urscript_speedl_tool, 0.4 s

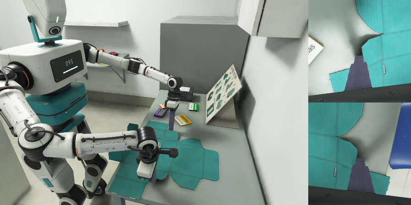R -6 621 515, 7 97 23, -28 24 -93, 0. L 94 621 859, -7 97 -22, -27 -23 -93, 0. Base. Camera 650, 0 47 88, 100 0 0

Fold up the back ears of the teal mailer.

speedl(in_tool([-0.002, -0.141, -0.010, 0.21, 0.00, 0.00]), a=5) # right
rq_move(254) # right
speedl(in_tool([0.000, 0.141, -0.011, -0.21, 0.00, 0.00]), a=5) # left
rq_move(255) # left
set_base([0.000, 0.000, 0.000])
